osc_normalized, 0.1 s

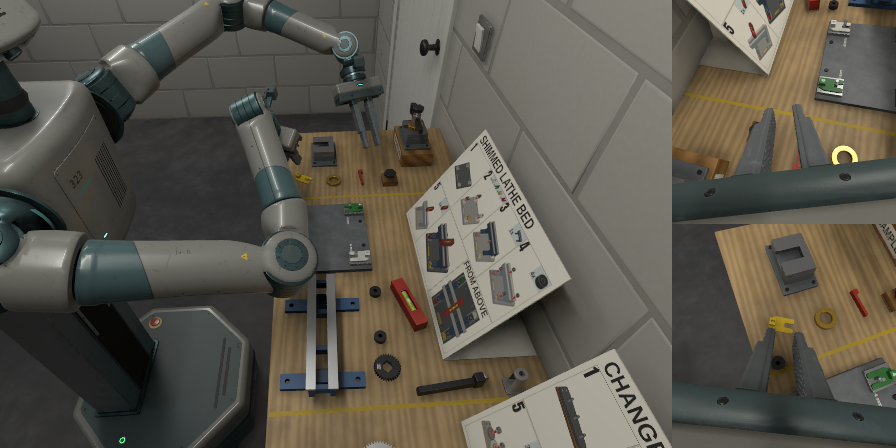R 482 269 120, 26 50 -83, 89 -46 0, 23. L 700 297 141, 23 -65 -73, -94 -34 1, 23. Base. Camera 545 -615 769, 4 70 -72, 100 -6 0

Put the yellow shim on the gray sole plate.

[-0.010, 0.017, -0.077, -0.005, 0.004, -0.015, 0.65, 0.000, 0.000, 0.000, 0.000, 0.000, 0.000, 0.64, 0.000, 0.000, 0.000]
